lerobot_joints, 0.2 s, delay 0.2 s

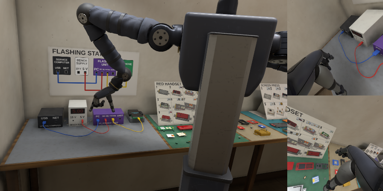R joints 71 44 -77 125 -137 89 -104, 492 -130 1115, 0 0 -100, 100 0 0, 96, tips 15 -12 123, 21 106 124, 4 106 125, -13 107 122, -28 104 102. L joints 1 105 -66 136 36 -74 172, 157 506 968, -1 0 -100, 31 -95 0, 71, tips 15 12 123, 15 -104 124, 6 -44 74, -10 -40 66, -21 -39 60. Torso joints 851. Base. Camera -783 142 1341, 95 15 -27, 18 -98 8
{"right_j1.pos": 70.8, "right_j2.pos": 44.5, "right_j3.pos": -76.6, "right_j4.pos": 125.2, "right_j5.pos": -137.4, "right_j6.pos": 89.2, "right_j7.pos": -103.7, "right_grip.pos": 100, "right_thumb_x.pos": 14.9, "right_thumb_y.pos": -12.0, "right_thumb_z.pos": 123.1, "right_index_x.pos": 21.1, "right_index_y.pos": 105.6, "right_index_z.pos": 124.2, "right_middle_x.pos": 4.0, "right_middle_y.pos": 106.3, "right_middle_z.pos": 125.3, "right_ring_x.pos": -12.5, "right_ring_y.pos": 106.7, "right_ring_z.pos": 121.6, "right_little_x.pos": -28.2, "right_little_y.pos": 104.4, "right_little_z.pos": 102.2, "left_j1.pos": 1.2, "left_j2.pos": 104.8, "left_j3.pos": -66.0, "left_j4.pos": 135.5, "left_j5.pos": 35.8, "left_j6.pos": -73.9, "left_j7.pos": 172.2, "left_grip.pos": 74, "left_thumb_x.pos": 15.0, "left_thumb_y.pos": 12.2, "left_thumb_z.pos": 123.0, "left_index_x.pos": 14.9, "left_index_y.pos": -103.8, "left_index_z.pos": 124.3, "left_middle_x.pos": 6.0, "left_middle_y.pos": -43.8, "left_middle_z.pos": 74.3, "left_ring_x.pos": -9.5, "left_ring_y.pos": -39.9, "left_ring_z.pos": 65.7, "left_little_x.pos": -21.1, "left_little_y.pos": -38.8, "left_little_z.pos": 59.8, "t1.pos": 851.4, "forward.pos": 0.0, "left.pos": 0.0, "turn_left.pos": 0.0}

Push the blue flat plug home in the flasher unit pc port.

{"done": true}
